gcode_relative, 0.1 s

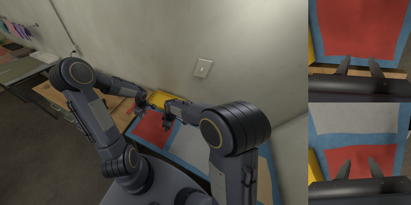R 372 108 916, 0 0 -100, -100 0 0, 45. L 370 303 916, 0 0 -100, -100 -1 0, 45. Base. Camera 41 39 1539, 58 31 -76, 47 -88 0

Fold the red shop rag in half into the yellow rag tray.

T1 G91 G1 X-0.3 Y-0.2 Z-13.6
T2 G91 G1 X-0.2 Y0.2 Z-13.4
